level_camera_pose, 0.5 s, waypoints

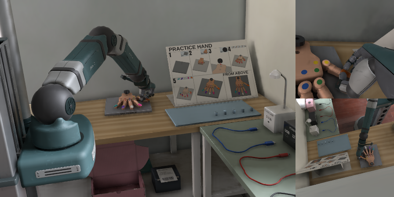R -44 569 1639, -18 94 28, 64 -11 76, 3, tips 19 34 105, 18 60 107, 6 43 69. Base. Camera 591, -2 32 95, 100 6 0
R489642660482594528564489576003t500500500i500500500m500500500 B500500500

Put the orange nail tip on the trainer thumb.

R489643660482594528564490576002t499500500i500498500
